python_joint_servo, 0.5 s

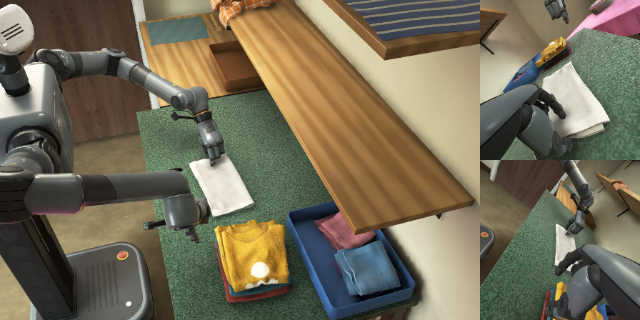R joints 13 124 -29 124 154 -40 -82, 422 -345 130, 13 -3 -99, 31 95 1, 28, tips 17 16 124, 26 77 125, 6 44 75, -13 41 66. L joints 47 51 -58 104 85 -45 -28, 549 29 20, 3 -14 -99, -22 97 -14, 19, tips 16 -21 124, 26 -69 124, 6 -44 75, -13 -40 67. Torso joints 572. Base. Camera 336 -1094 1070, 20 71 -68, 96 -29 -2
right.servo_j([0.230, 2.156, -0.499, 2.158, 2.687, -0.696, -1.430])
right.gripper.move(0.028)
right.move_thumb(0.017, 0.016, 0.124)
right.move_index(0.026, 0.077, 0.125)
right.move_middle(0.006, 0.044, 0.075)
right.move_ring(-0.013, 0.041, 0.066)
left.servo_j([0.826, 0.883, -1.020, 1.813, 1.492, -0.792, -0.484])
left.gripper.move(0.019)
left.move_thumb(0.016, -0.021, 0.124)
left.move_index(0.026, -0.069, 0.124)
left.move_middle(0.006, -0.044, 0.075)
left.move_ring(-0.013, -0.040, 0.067)
torso.move(0.572)
base.move(0.000, 0.000, 0.000)

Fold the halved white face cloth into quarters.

right.move_middle(0.006, 0.043, 0.074)
left.servo_j([0.832, 0.869, -1.024, 1.804, 1.483, -0.789, -0.476])
left.gripper.move(0.009)
left.move_thumb(0.017, -0.029, 0.124)
left.move_index(0.025, -0.063, 0.125)
left.move_ring(-0.013, -0.040, 0.066)
